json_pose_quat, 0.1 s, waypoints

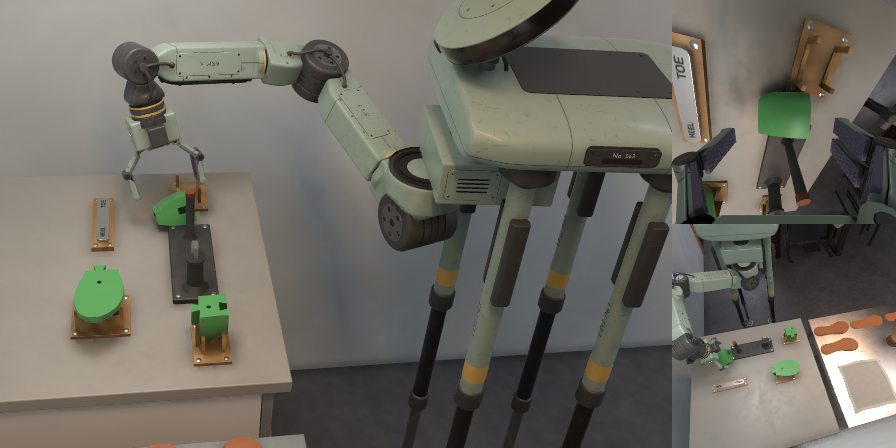R 676 -142 79, -23 18 -96, -93 -33 17, 112. Base. Camera 584 1336 1072, -13 -80 -58, -99 9 9
{"arm": {"position": [0.676, -0.142, 0.079], "rotation": [0.002, -0.801, 0.581, 0.148], "gripper": 0.112}, "base": [0.000, 0.000, 0.000]}

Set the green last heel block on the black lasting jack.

{"arm": {"position": [0.676, -0.142, 0.078], "rotation": [0.004, -0.803, 0.578, 0.144]}}
